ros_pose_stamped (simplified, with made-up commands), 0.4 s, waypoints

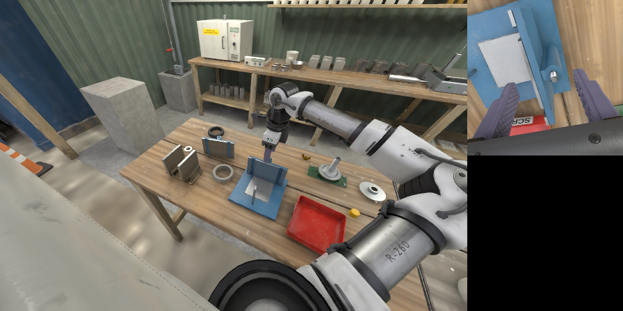R 689 119 153, -1 1 -100, 100 -1 -1, 61. Base. Camera 242 38 562, 64 34 -69, 47 -88 0
pose: {position: {x: 0.6886, y: 0.1194, z: 0.1534}, orientation: {x: -0.711, y: -0.704, z: -0.001, w: 0.009}}
gripper: {position: 0.0609}
base: {forward: 0.0000, left: 0.0000, turn_left: 0.000}

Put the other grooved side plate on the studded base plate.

pose: {position: {x: 0.6927, y: 0.1448, z: 0.1782}, orientation: {x: -0.802, y: -0.598, z: 0.001, w: 0.006}}
gripper: {position: 0.0645}
